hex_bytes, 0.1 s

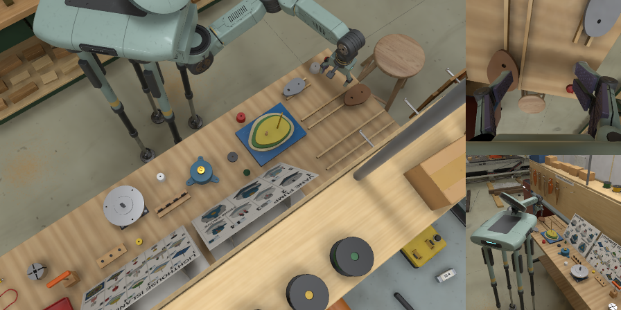R 419 1284 761, 7 99 9, -75 -1 66, 92. Base. Camera 1412, 1 95 32, 100 -1 0

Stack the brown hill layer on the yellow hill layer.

7A36F78548077F085F3BA800800800
